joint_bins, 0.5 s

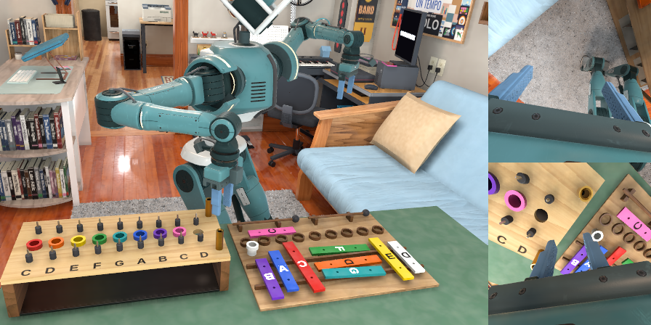R joints 99 108 -99 123 -93 92 13, 268 -471 172, -1 0 -100, -5 100 0, 43. L joints 29 113 -16 128 114 -89 29, 283 387 294, 0 0 -100, 0 -100 0, 110. Torso joints 395. Base. Camera 755 -1245 704, -44 80 -41, 86 51 6

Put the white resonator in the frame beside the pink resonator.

103 73 100 120 108 78 178 99 128 128 128 128 128 128 128 255 128 128 128 128
